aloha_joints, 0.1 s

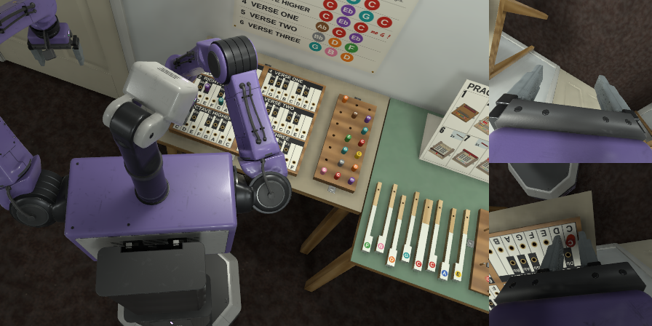R joints 127 -12 21 95 11 -47 60, 441 -41 49, -19 9 -98, 41 91 0, 29. L joints 151 25 16 97 -12 -74 40, 521 271 254, 0 0 -100, 0 100 0, 94. Torso joints 735. Base. Camera -269 -92 1290, 40 -11 -91, -8 -99 8
[2.643, 0.428, 0.280, 1.687, -0.209, -1.300, 0.704, 1.00, 2.220, -0.206, 0.366, 1.659, 0.186, -0.815, 1.048, 0.31, 0.735, 0.000, 0.000, 0.000]

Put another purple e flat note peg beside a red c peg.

[2.643, 0.427, 0.281, 1.688, -0.208, -1.300, 0.705, 1.00, 2.313, -0.140, 0.360, 1.751, 0.184, -0.835, 1.025, 0.31, 0.735, 0.000, 0.000, 0.000]
